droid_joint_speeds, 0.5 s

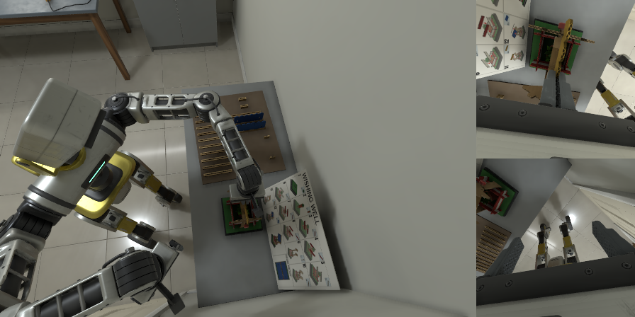R joints 132 28 -107 80 -55 101 -125, 450 -143 449, 0 0 -100, -10 -100 0, 110. L joints 98 28 -91 70 97 -90 -15, 555 149 267, 5 -7 -100, -84 -54 0, 3. Torso joints 462. Base. Camera 584 -62 1123, -13 38 -92, 91 42 4

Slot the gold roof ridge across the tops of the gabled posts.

[0.00, 0.00, 0.00, 0.00, 0.00, 0.00, 0.00, 0.00, -0.02, 0.00, 0.00, 0.00, -0.01, 0.02, 0.00, 1.00, 0.000, 0.000, 0.000, 0.000]
